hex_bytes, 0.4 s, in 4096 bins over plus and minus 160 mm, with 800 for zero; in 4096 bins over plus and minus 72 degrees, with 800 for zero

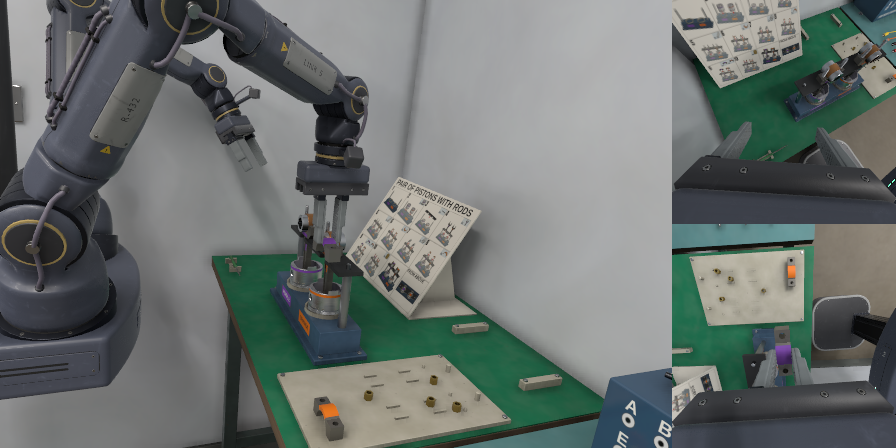R 9 229 793, 0 100 0, -92 1 -39, 21. L -184 186 1217, 56 82 -12, -21 0 -98, 92. Base. Camera 484, 3 25 97, 100 -10 0

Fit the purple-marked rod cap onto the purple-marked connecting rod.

3DE6DB6E77FF80080FFFF7FE7FC8018008008002A8800800800
